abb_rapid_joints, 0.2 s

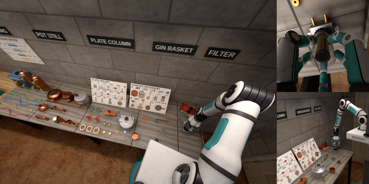R joints 10 55 109 1 16 135, 517 -82 882, 0 0 -100, -83 -56 0, 50, tips 0 -33 146, 30 -13 146, 22 25 147, -17 28 147, -32 -8 146. Torso joints 872. Base. Camera 13 217 1812, 56 25 -79, 41 -91 0
MoveAbsJ [10.4,54.8,108.8,0.9,16.3,134.5], vmax, fine, tool0;
g_MoveTo 50.4;
Set_thumb [0.0,-33.3,146.2];
Set_index [30.5,-12.9,146.3];
Set_middle [21.9,24.8,146.7];
Set_ring [-17.4,28.2,147.0];
Set_little [-32.2,-7.8,146.2];
Set_torso [872.3];
Set_base [0.0,0.0,0.0];

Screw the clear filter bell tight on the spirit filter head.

MoveAbsJ [10.4,50.6,111.0,0.8,18.4,134.8], vmax, fine, tool0;
g_MoveTo 66.5;
Set_thumb [0.0,-42.3,146.2];
Set_index [39.5,-13.9,146.3];
Set_middle [26.9,34.8,145.7];
Set_ring [-24.4,35.2,146.0];
Set_little [-40.2,-11.7,146.2];
